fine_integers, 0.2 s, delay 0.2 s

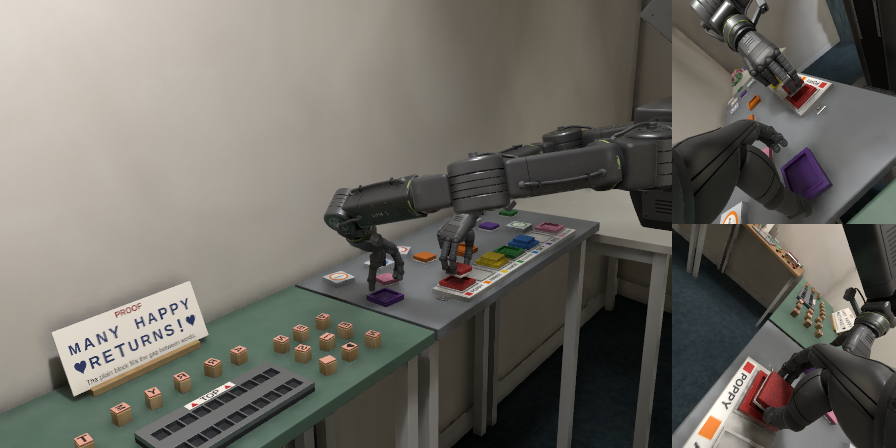R 436 230 58, 0 -1 -100, 11 99 -1, 37, tips 13 14 104, 19 64 105, 5 64 105, -8 34 48, -18 34 43. L 534 367 46, 0 -1 -100, 9 100 -1, 68, tips 12 1 105, 20 -79 105, 5 -80 105, -8 -34 55, -17 -33 50. Base. Camera -230 1364 555, 64 -71 -29, -75 -66 -5
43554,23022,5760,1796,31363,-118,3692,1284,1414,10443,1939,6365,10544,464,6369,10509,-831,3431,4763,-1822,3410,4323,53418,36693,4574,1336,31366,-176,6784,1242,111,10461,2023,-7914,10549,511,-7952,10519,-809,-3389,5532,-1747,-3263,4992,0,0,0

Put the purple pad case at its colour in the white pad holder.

43695,23550,4771,151,31403,1,2196,1373,3215,10135,1866,5426,10396,449,5555,10304,-837,3443,4739,-1794,3413,4324,53455,36893,4349,1725,31399,-63,6760,1248,102,10464,2021,-7932,10547,505,-7936,10510,-812,-3396,5534,-1725,-3255,4994,11,-3,0
